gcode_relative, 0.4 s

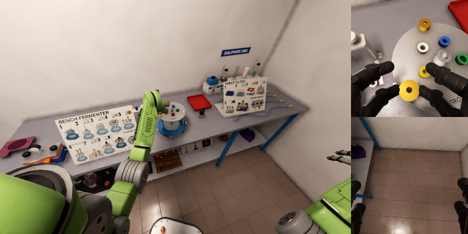R 425 -612 1119, 33 -47 -82, -82 -57 0, 126, tips 18 -74 147, 18 74 147, -18 74 147, -18 -74 147. L 682 241 1054, 63 11 -77, 18 -98 0, 42, tips 18 29 147, 18 -29 147, -18 -19 146, -18 19 146. Base. Camera 113 16 1580, 69 15 -70, 21 -98 0

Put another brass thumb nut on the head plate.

T2 G91 G1 X-0.1 Y0.7 Z-3.3 A0.0 B0.0 C0.0 S41.3
